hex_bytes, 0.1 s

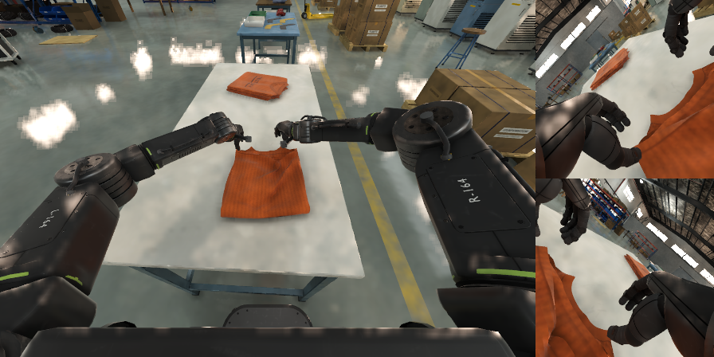R 51 456 588, -16 94 31, -41 -34 84, 32, tips 13 17 105, 17 61 105, 3 61 105, -10 62 102, -23 64 92. L -112 458 562, 2 99 17, -10 17 -98, 32, tips 12 -17 104, 17 -62 105, 4 -61 105, -11 -62 102, -23 -63 92. Base. Head 0 50. Camera 1359, 0 77 64, 100 0 0

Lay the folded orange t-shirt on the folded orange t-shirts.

7C77D280A8997E98629158037EE80080080D80080080C80080081280080080C80080B7ED8237A87FF81D8D57FF8138008007ED8008007ED8008007ED8008007EE800800800800800800
